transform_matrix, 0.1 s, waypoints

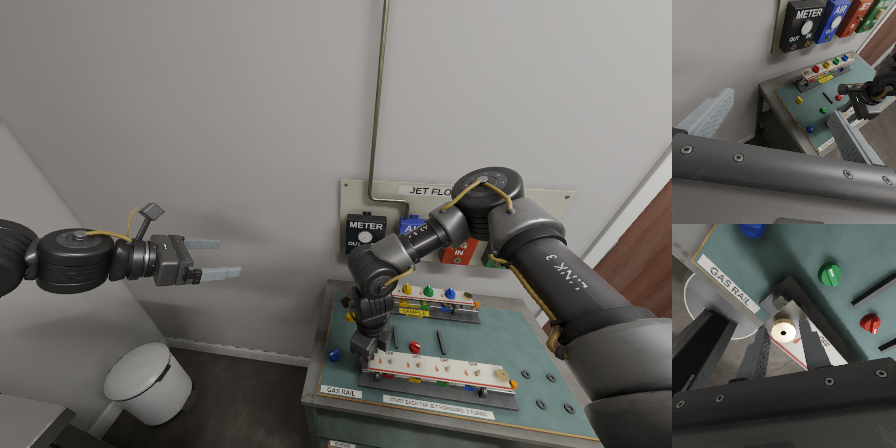R 418 -139 120, -6 -6 -100, 73 -69 0, 35. L 535 181 387, 48 -73 -49, -83 -56 1, 110. Base. Camera 139 -12 714, 83 -11 -55, -14 -99 0
right matrix: 0.685 0.726 -0.061 0.418 0.723 -0.688 -0.065 -0.139 -0.089 0.000 -0.996 0.120; gripper: 0.035
left matrix: 0.283 -0.828 0.484 0.535 -0.398 -0.560 -0.726 0.181 0.873 0.013 -0.488 0.387; gripper: 0.110
base: 0.000 0.000 0.000

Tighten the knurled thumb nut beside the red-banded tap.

right matrix: 0.273 0.962 -0.023 0.419 0.960 -0.274 -0.063 -0.140 -0.067 -0.004 -0.998 0.120
left matrix: 0.283 -0.828 0.484 0.535 -0.398 -0.561 -0.726 0.181 0.873 0.013 -0.488 0.387
base: 0.000 0.000 -0.001
